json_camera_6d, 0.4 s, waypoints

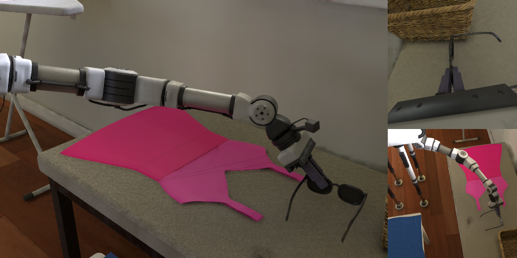R 309 126 985, 64 77 2, -47 41 -78, 6. Camera 1140, 0 -89 -45
{"arm": {"position": [0.309, 0.126, 0.985], "rotation": [0.610, -0.494, -0.620, -0.468, 0.407, -0.785], "gripper": 0.006}}

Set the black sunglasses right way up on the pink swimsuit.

{"arm": {"position": [0.193, 0.071, 1.078], "rotation": [0.610, -0.495, -0.619, -0.470, 0.403, -0.785], "gripper": 0.006}}
